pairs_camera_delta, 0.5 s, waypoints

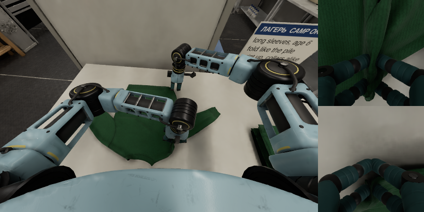R 97 -109 643, 0 51 86, -10 85 -51, 0, tips 19 -4 131, 19 5 132, -19 8 129, -19 -8 129. L 66 140 474, 0 53 85, 99 9 -5, 0, tips 18 10 129, 19 -6 127, -19 -8 128, -19 8 128. Base. Head 0 57. Camera 526, 0 -54 -84

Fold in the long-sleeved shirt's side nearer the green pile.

R: position x=-29 y=-15 z=-13 rotation rx=+2.5 ry=+4.4 rz=-2.6 thumb thumb_x=+0 thumb_y=+24 thumb_z=-16 index index_x=+0 index_y=-37 index_z=-28 middle middle_x=+0 middle_y=-31 middle_z=-21 ring ring_x=+0 ring_y=+31 ring_z=-21 | L: position x=-36 y=-16 z=-21 rotation rx=-0.6 ry=+1.5 rz=-1.0 thumb thumb_x=+0 thumb_y=-19 thumb_z=-9 index index_x=+0 index_y=+25 index_z=-16 middle middle_x=+0 middle_y=+28 middle_z=-18 ring ring_x=+0 ring_y=-27 ring_z=-17 | base forward=+0 left=+0 turn_left=+0.0
